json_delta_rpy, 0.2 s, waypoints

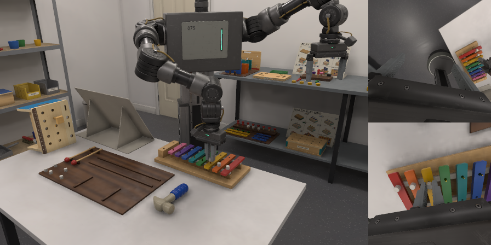R 477 -49 84, 0 0 -100, -70 -72 0, 13. L 536 353 401, 0 0 -100, 0 -100 0, 110. Base. Camera 1507 -284 643, -93 12 -36, 14 99 -3

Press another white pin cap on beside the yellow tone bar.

{"right": {"position": {"x": 0.2, "y": 0.1, "z": -5.2}, "rotation": {"roll": 0.0, "pitch": -0.1, "yaw": 0.0}, "grip": 0.00}, "left": {"position": {"x": 0.0, "y": 0.2, "z": 0.0}}}
